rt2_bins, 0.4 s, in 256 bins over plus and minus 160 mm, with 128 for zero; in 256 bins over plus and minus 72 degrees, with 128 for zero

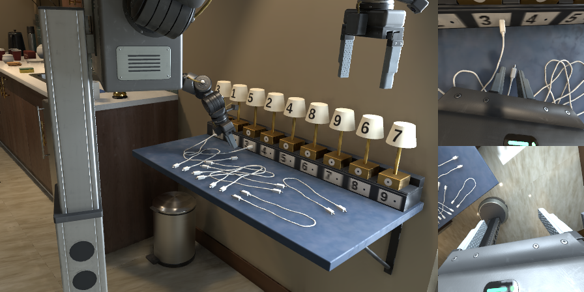R 417 -435 492, 0 0 -100, 0 -100 0, 110. L 513 403 67, 46 3 -89, 5 -100 0, 25. Base. Camera -110 -1039 604, 34 88 -33, 94 -35 3

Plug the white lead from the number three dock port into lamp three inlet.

0 128 128 128 128 128 128 0 117 122 122 129 128 123 197 128 128 128
